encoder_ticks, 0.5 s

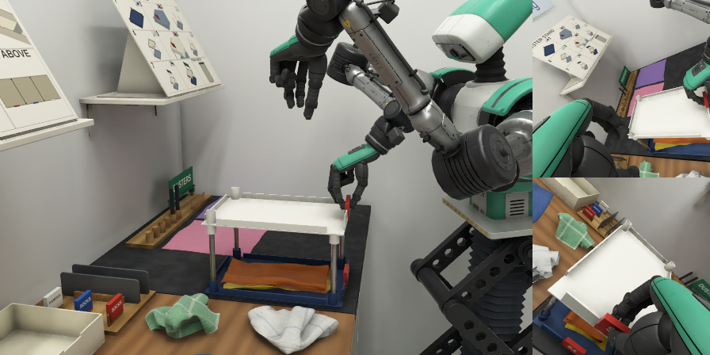R joints 118 9 -103 119 71 -91 121, 366 67 206, 3 -1 -100, 98 -18 3, 4, tips 16 35 124, 24 54 126, 7 54 125, -10 43 56, -22 42 51. L joints 84 46 -22 73 102 -111 -39, 496 293 451, 6 -20 -98, -27 94 -21, 41, tips 15 -19 125, 24 -74 126, 7 -75 125, -10 -40 66, -22 -39 59. Torso joints 270. Base. Camera 604 1191 556, -5 -97 -25, -100 5 0
3388,2148,875,3404,2860,1015,3430,4,16,35,124,24,54,126,7,54,125,-10,43,56,-22,42,51,3006,2569,1801,2873,3206,787,1599,41,15,-19,125,24,-74,126,7,-75,125,-10,-40,66,-22,-39,59,270,0,0,2048

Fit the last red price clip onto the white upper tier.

3384,2148,869,3406,2857,1017,3431,0,19,52,119,22,44,122,6,49,123,-10,43,56,-22,42,52,3008,2568,1800,2870,3205,787,1598,41,15,-19,125,24,-74,126,7,-74,125,-10,-40,65,-21,-39,58,270,0,0,2048
